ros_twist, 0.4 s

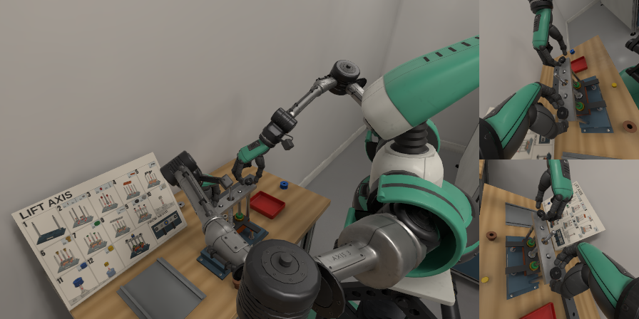R 459 14 987, 0 -1 -100, 80 60 0, 31, tips 15 24 124, 24 70 125, 6 70 125, -10 41 60, -22 41 54. L 500 194 986, 0 0 -100, -16 99 0, 31, tips 14 -24 124, 24 -69 125, 7 -70 125, -10 -41 62, -21 -39 56. Base. Camera 160 678 1498, 39 -77 -51, -89 -46 1

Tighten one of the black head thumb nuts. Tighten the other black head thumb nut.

right_twist: {linear: {x: -0.002, y: -0.003, z: -0.001}, angular: {x: -0.01, y: 0.02, z: 1.60}}
right_gripper: {position: 0.031}
right_thumb: {thumb_x: 0.000, thumb_y: 0.000, thumb_z: 0.000}
right_index: {index_x: 0.000, index_y: 0.000, index_z: 0.000}
right_middle: {middle_x: 0.003, middle_y: -0.001, middle_z: 0.000}
right_ring: {ring_x: 0.000, ring_y: -0.006, ring_z: 0.010}
right_little: {little_x: 0.000, little_y: -0.001, little_z: 0.010}
left_twist: {linear: {x: 0.000, y: -0.001, z: -0.002}, angular: {x: 0.00, y: 0.00, z: 1.40}}
left_gripper: {position: 0.031}
left_thumb: {thumb_x: 0.000, thumb_y: 0.000, thumb_z: 0.000}
left_index: {index_x: 0.000, index_y: 0.000, index_z: 0.000}
left_middle: {middle_x: 0.000, middle_y: 0.000, middle_z: 0.000}
left_ring: {ring_x: 0.000, ring_y: -0.001, ring_z: 0.004}
left_little: {little_x: -0.001, little_y: 0.000, little_z: 0.003}
cmd_vel: {linear: {x: 0.000, y: 0.000}, angular: {z: 0.000}}
